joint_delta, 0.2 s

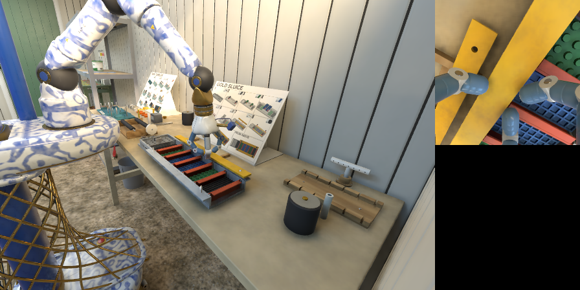R joints 48 42 -4 95 11 39 121, 406 -388 52, 11 -1 -99, -99 0 -11, 31, tips 0 -30 134, 16 13 130, -16 13 130. Torso joints 579. Base. Camera 27 -889 348, 60 71 -38, 77 -63 4

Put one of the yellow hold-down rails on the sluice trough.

R501508501501502491497485t500509495i498495498m502495498 B500500500
